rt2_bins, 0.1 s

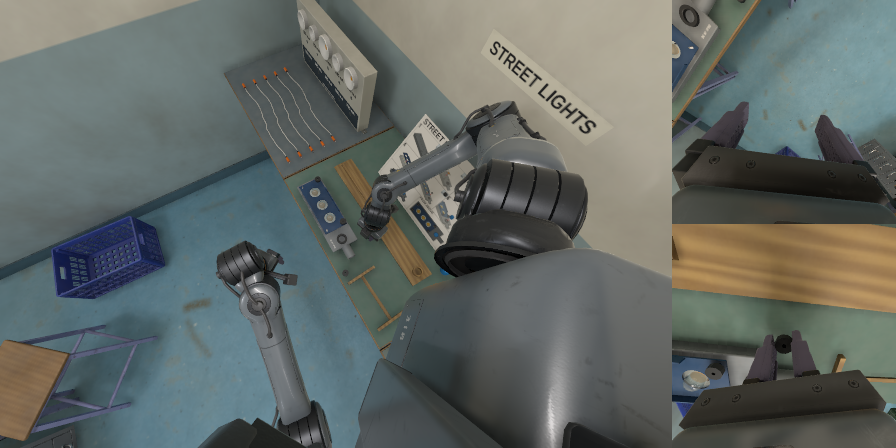R 189 -357 851, 0 0 -100, -95 32 0, 24. L 388 -53 1056, 0 0 -100, 0 100 0, 94. Base. Camera 183 -50 1725, 15 -32 -94, -91 -42 0

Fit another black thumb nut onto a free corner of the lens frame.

0 132 129 134 128 128 161 208 128 128 128 128 128 128 0 128 128 128
